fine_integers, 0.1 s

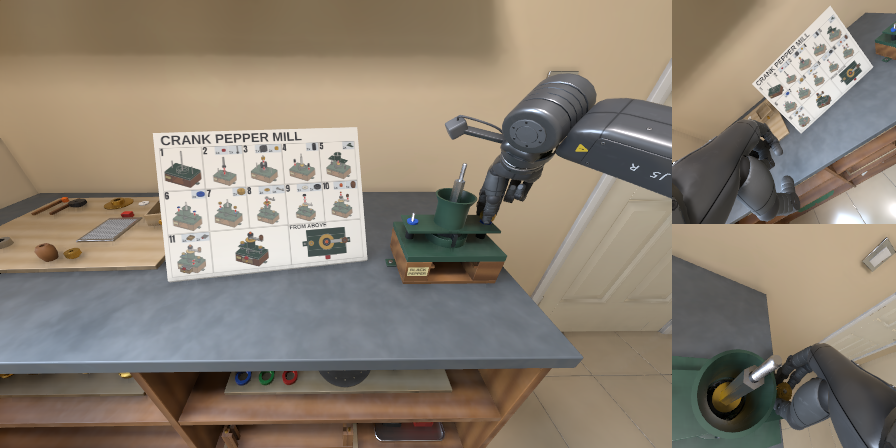R 648 -300 128, 1 0 -100, 86 -51 0, 14, tips 12 32 123, 25 58 124, 2 64 126, -10 43 56, -22 41 51. L 343 317 303, 0 0 -100, -100 -1 0, 18, tips 17 -24 106, 17 -70 108, 6 -44 74, -10 -40 66, -21 -39 59. Base. Head 0 17. Camera 217 1 366, 85 0 -52, 0 -100 0
64775,-30038,12826,-27281,-15575,-115,1380,1154,3244,12334,2524,5844,12432,192,6405,12569,-1013,4253,5608,-2186,4145,5126,34326,31650,30282,22267,-22121,51,1772,1693,-2413,10644,1711,-6989,10815,649,-4381,7374,-995,-4020,6620,-2107,-3889,5946,0,0,0,-13,2965

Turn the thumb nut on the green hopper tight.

64694,-30337,12926,-28189,-13884,-92,34,2291,6615,10751,2156,4622,11879,474,4284,11568,-1064,4211,5659,-2134,4089,5190,34332,31634,30277,22274,-22128,53,1800,1691,-2415,10643,1709,-6994,10810,651,-4391,7337,-1003,-4026,6561,-2073,-3885,5948,11,-8,-2,-1,2994
